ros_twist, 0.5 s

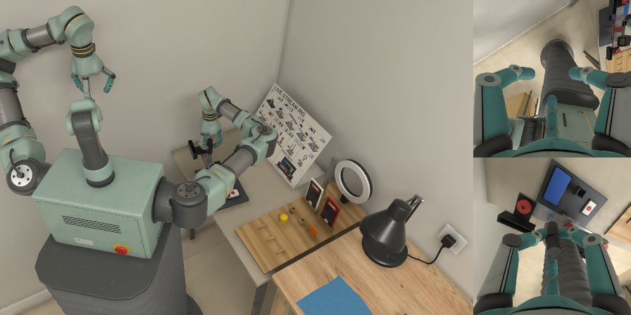R 554 -162 234, 0 1 -100, -86 -51 -1, 21, tips 0 -17 146, 17 10 147, -15 9 146. L 364 171 571, -1 0 -100, 69 -72 -1, 59, tips 0 38 139, 32 -19 139, -32 -19 139. Base. Camera -520 -392 1340, 68 7 -73, 17 -98 6

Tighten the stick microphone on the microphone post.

right_twist: {linear: {x: -0.001, y: 0.000, z: 0.000}, angular: {x: 0.00, y: 0.00, z: -1.73}}
right_gripper: {position: 0.006}
right_thumb: {thumb_x: 0.000, thumb_y: -0.003, thumb_z: 0.001}
right_index: {index_x: 0.003, index_y: 0.001, index_z: 0.000}
right_middle: {middle_x: -0.004, middle_y: 0.003, middle_z: 0.003}
left_twist: {linear: {x: 0.000, y: -0.001, z: 0.000}, angular: {x: 0.00, y: 0.00, z: 0.00}}
left_gripper: {position: 0.059}
left_thumb: {thumb_x: 0.000, thumb_y: 0.000, thumb_z: 0.000}
left_index: {index_x: 0.000, index_y: 0.000, index_z: 0.000}
left_middle: {middle_x: 0.000, middle_y: 0.000, middle_z: 0.000}
cmd_vel: {linear: {x: 0.000, y: 0.000}, angular: {z: 0.000}}
